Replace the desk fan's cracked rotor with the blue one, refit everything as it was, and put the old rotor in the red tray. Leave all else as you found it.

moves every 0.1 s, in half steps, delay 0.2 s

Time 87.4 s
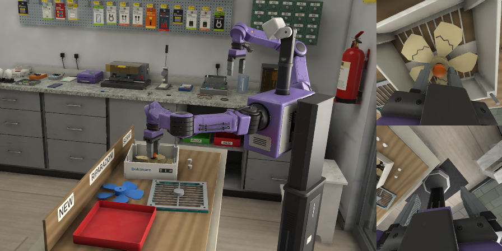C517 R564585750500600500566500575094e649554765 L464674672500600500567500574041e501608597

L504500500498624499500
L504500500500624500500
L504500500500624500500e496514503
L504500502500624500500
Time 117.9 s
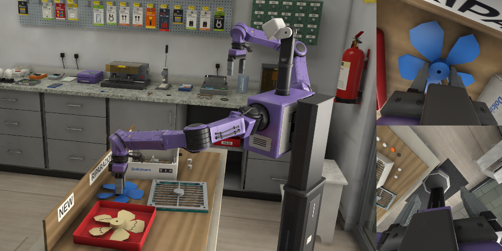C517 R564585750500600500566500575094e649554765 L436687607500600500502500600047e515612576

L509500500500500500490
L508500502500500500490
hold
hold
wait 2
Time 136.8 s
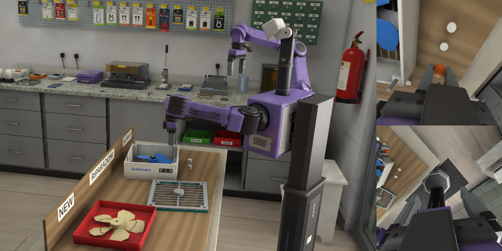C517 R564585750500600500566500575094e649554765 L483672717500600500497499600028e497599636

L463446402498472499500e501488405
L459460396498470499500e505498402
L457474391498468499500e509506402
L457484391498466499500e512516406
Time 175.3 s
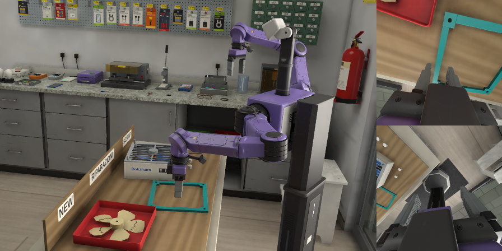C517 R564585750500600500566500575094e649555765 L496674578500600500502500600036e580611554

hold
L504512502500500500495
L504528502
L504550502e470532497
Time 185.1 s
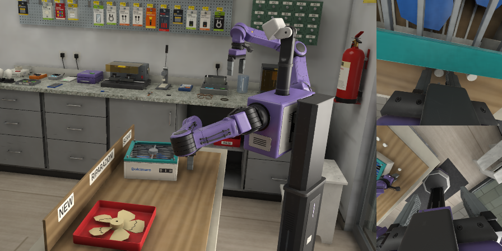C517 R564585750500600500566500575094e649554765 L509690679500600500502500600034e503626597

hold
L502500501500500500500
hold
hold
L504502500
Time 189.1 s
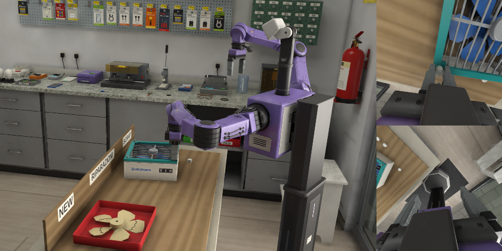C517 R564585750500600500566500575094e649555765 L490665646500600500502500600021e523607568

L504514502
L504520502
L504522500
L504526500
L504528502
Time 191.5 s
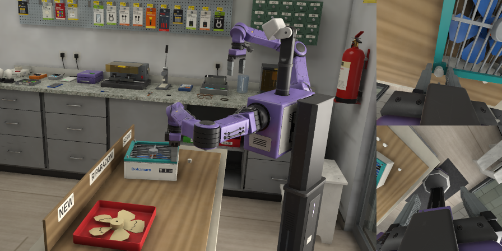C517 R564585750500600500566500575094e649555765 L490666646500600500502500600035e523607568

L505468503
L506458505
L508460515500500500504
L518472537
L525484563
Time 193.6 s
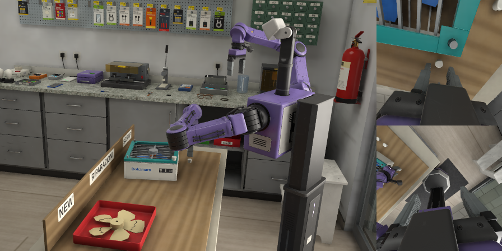C517 R564585750500600500566500575094e649554765 L509682697500600500502500600039e498629616

hold
hold
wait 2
L502502501
hold
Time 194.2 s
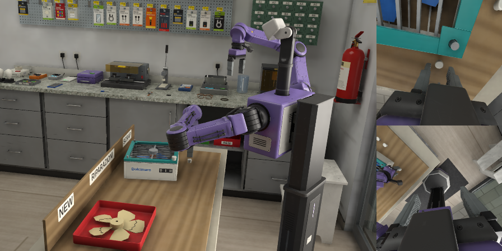C517 R564585750500600500566500575094e649555765 L509682697500600500502500600039e498629616

hold
L504500502
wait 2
L504512500500500500496
L504524500
L504536500
L504540502
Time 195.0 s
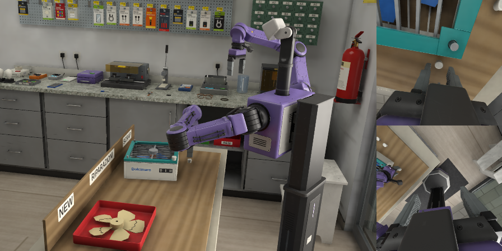C517 R564585750500600500566500575094e649555765 L509683697500600500502500600035e498629616

L504534500
L504524502
L504514500
hold
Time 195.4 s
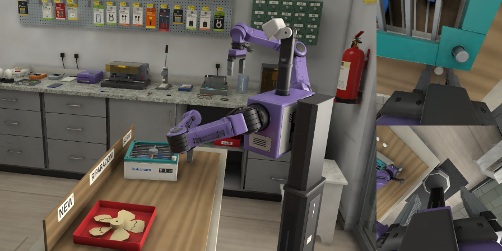C517 R564585750500600500566500575094e649555765 L509689697500600500502500600035e499632616

hold
L504500502500500500466
hold
hold
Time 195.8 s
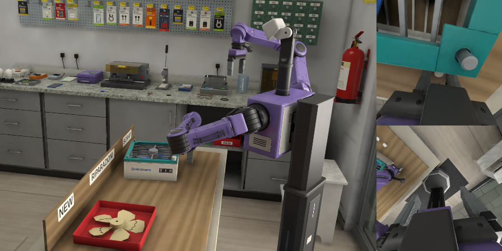C517 R564585750500600500566500575094e649555765 L509690697500600500502500600035e499632615

hold
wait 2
L504484502e503502490
L504464502
L502436501
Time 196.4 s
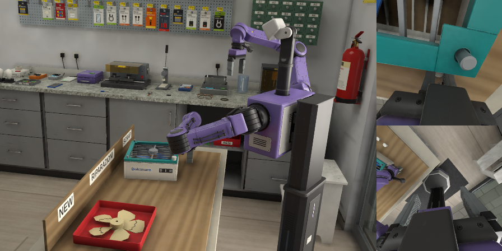C517 R564585750500600500566500575094e649555765 L509690697500600500502500600021e499632616

L500416500
L496398500e491458491
L490390502e491452496
L480386504e492452494
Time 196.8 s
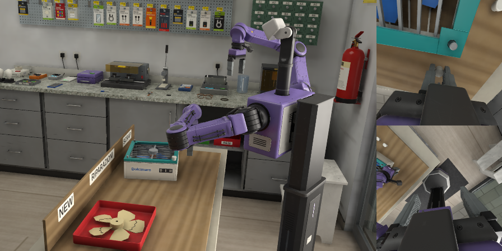C517 R564585750500600500566500575094e649555765 L508676697500600501502499600021e497626616

L469392505e494450499
L449408504e496462498
L435430506e498476495
L434464504
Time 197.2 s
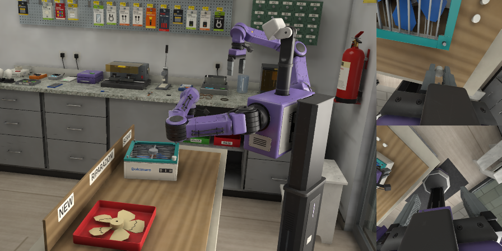C517 R564585750500600500566500575094e649554765 L502656698500600500502500600021e496616617

L445492503
L468514502
L488524503
L501518503
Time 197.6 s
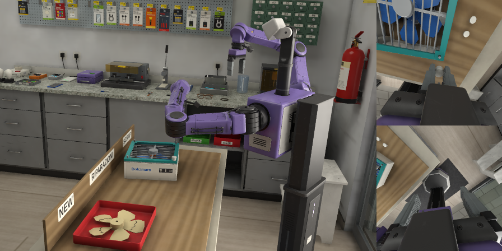C517 R564585750500600500566500575094e649554765 L491652698500600500502500600021e496615618

hold
L506502501
hold
hold
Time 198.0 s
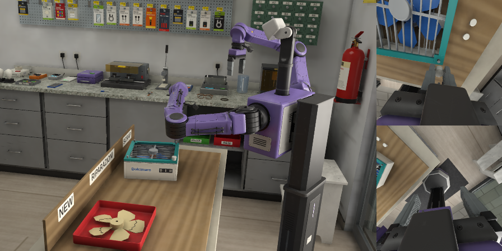C517 R564585750500600500566500575094e649554765 L491655699500600500502500600021e496616618

L503514499
L503528499
L503542499e505532485
L503546499
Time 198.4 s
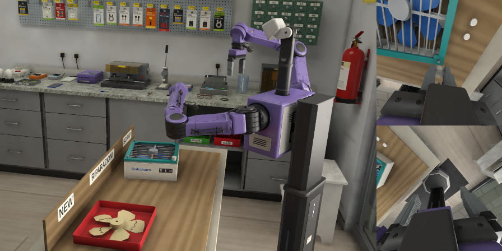C517 R564585750500600500566500575094e649554765 L491657699500600500502500600021e496617617

L503540499
L502528501
L504516502
hold
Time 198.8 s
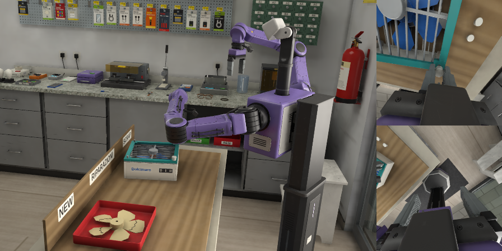C517 R564585750500600500566500575094e649554765 L491664698500600500502500600021e496621616

hold
hold
L504506500
L504514500
L504522500
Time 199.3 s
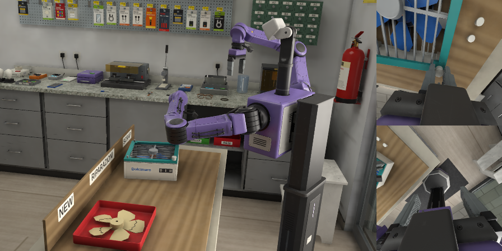C517 R564585750500600500566500575094e649554765 L491665698500600500502500600021e497621616

L504524500
L504528500
L504530500
hold
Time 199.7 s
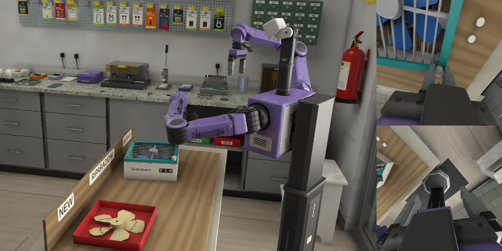C517 R565585750500600500566500575094e649554765 L491666698499600501502499600021e497622616

hold
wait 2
L504518500
L504510500e503512495
L504504500
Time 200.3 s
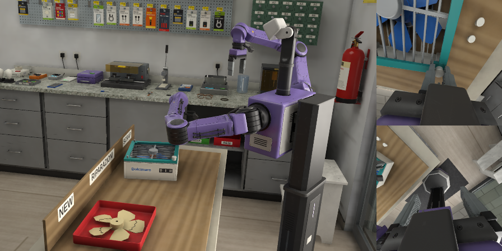C517 R565585750500600500566500575094e649555765 L491667698499600501502499600021e497622616

L504498500
hold
hold
hold
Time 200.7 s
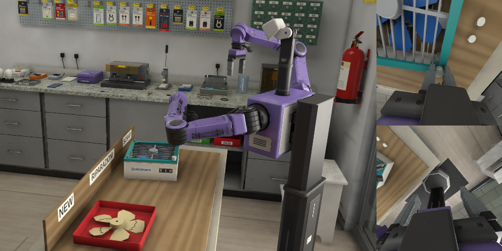C517 R564585750500600500566500575094e649555765 L491667698500600500502500600021e497622616

L504496502498500499514
hold
hold
hold
L504502500
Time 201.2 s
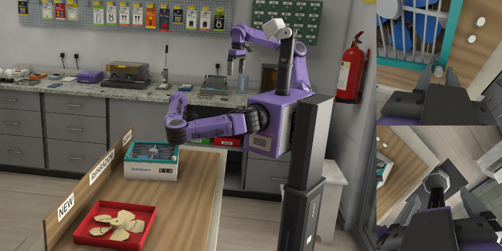C517 R564585750500600500566500575094e649555765 L491666698500600500502500600035e497622617

hold
hold
hold
L504484502
L502468501
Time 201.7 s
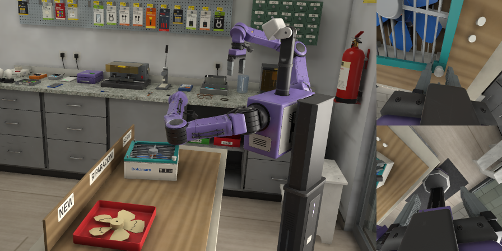C517 R564585750500600500566500575094e649555765 L491666698500600500502500600035e497622616

L500456504
L494456513500498500504
L480470533e498502528
L461488554
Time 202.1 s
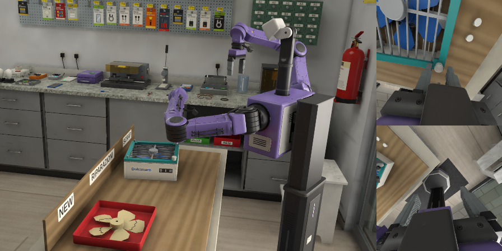C517 R564585750500600500566500575094e649555765 L490660699500600500502500600036e496618618

L445510573
L436526582e506522580
L440552578501502503500e511536579
L451574565e516548568
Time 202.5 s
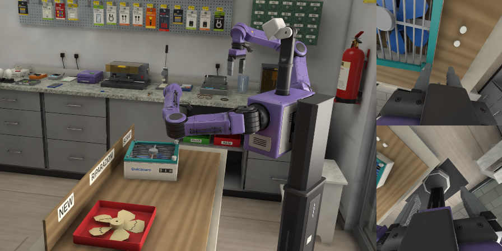C517 R564585750500600500566500575094e649554765 L481660711501600499501501600039e496619630

L468592544e517552548
L481594526e517550526
L492580512e512540508
L498556504e509532500
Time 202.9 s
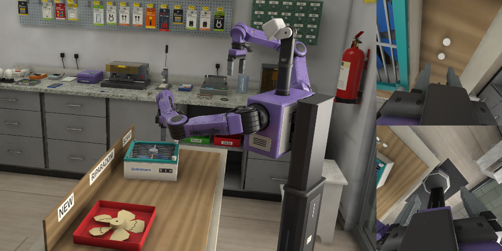C517 R564585750500600500566500575094e649554765 L473674720501600499502501600039e499627641

L503530499e504518497
L504512500
hold
L504500500
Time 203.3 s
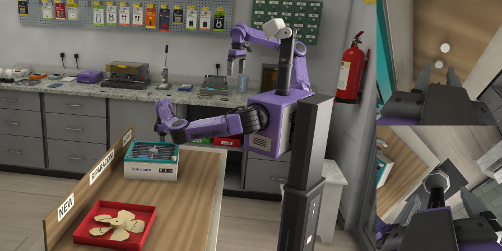C517 R564585750500600500566500575094e649555765 L473682721500600500502500600039e500630641

hold
L504502500500500500496
L504512500
L504524500
L503536499
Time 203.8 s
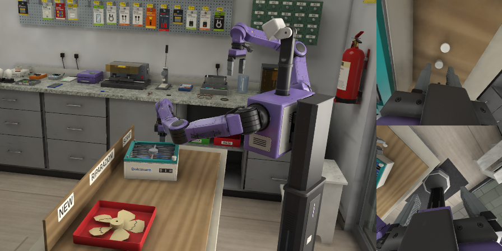C517 R564585750500600500566500575094e649555765 L473682721500600500502500600035e500630641

L503538499
L503534499
L504524500
L504512500
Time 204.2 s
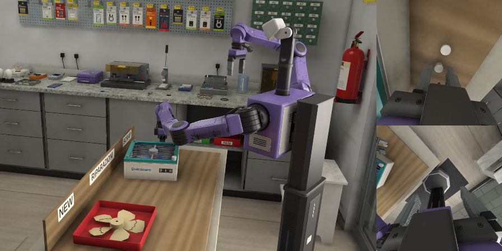C517 R564585750500600500566500575094e649555765 L473688721500600500502500600035e500633641

hold
hold
L503500499500500500466
hold
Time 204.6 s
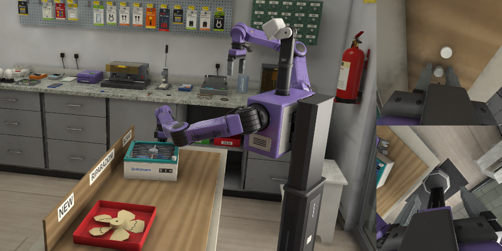C517 R564585750500600500566500575094e649555765 L473690721500600500502500600035e500633641

hold
L504500500
hold
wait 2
L504482500e500500500
